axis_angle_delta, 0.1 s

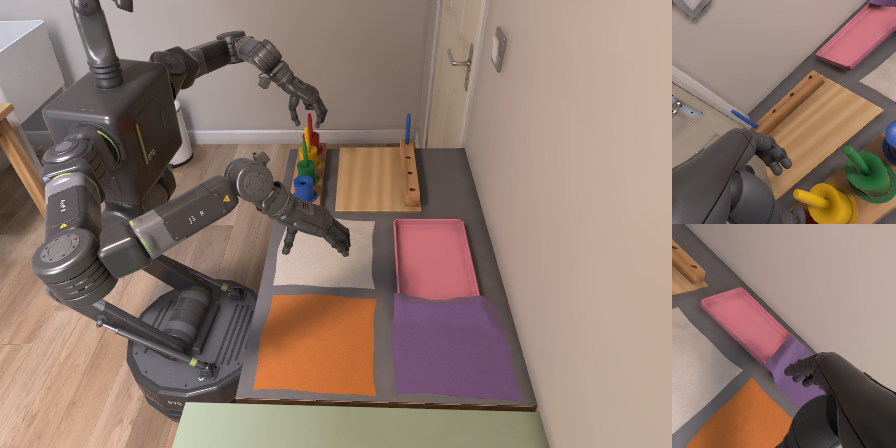R 530 -262 212, 0 0 -100, 97 26 0, 96, tips 15 -12 123, 21 106 124, 4 106 125, -13 107 122, -28 104 102. L 407 291 179, 1 3 -100, -100 0 -1, 45, tips 15 -17 124, 23 -77 126, 6 -76 125, -10 -40 66, -22 -39 60. Base. Camera 696 -934 891, -13 73 -67, 99 14 -4

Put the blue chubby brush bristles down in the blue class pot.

right position: 0.0 0.0 0.0; thumb: 0.0 0.0 0.0; index: 0.0 0.0 0.0; middle: 0.0 0.0 0.0; ring: 0.0 0.0 0.0; little: 0.0 0.0 0.0
left position: 3.0 1.2 1.3; rotation: -0.97 -0.22 0.00 0.5; gripper: 4.5; thumb: 0.0 0.0 0.0; index: 0.0 0.0 0.0; middle: 0.0 0.0 0.0; ring: 0.0 0.0 0.0; little: 0.0 0.0 0.0
base: 0.0 0.0 0.0
